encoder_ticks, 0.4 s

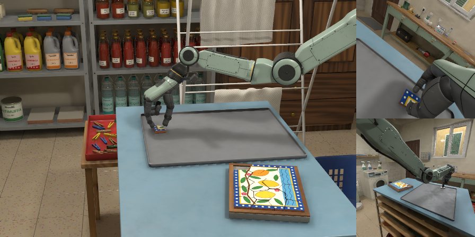R joints -12 46 55 21 -69 -27, 797 248 37, -5 7 -100, 78 63 0, 15, tips 19 32 148, 20 80 150, 8 52 89, -14 48 80. Torso joints 635. Base. Camera 53 1732 758, 38 -84 -39, -91 -41 1
1908,2566,2669,2284,1268,1740,15,19,32,148,20,80,150,8,52,89,-14,48,80,635,0,0,2048

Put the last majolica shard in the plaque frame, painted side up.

1908,2562,2662,2285,1279,1736,7,19,37,148,20,75,150,8,52,90,-14,48,80,635,0,0,2048
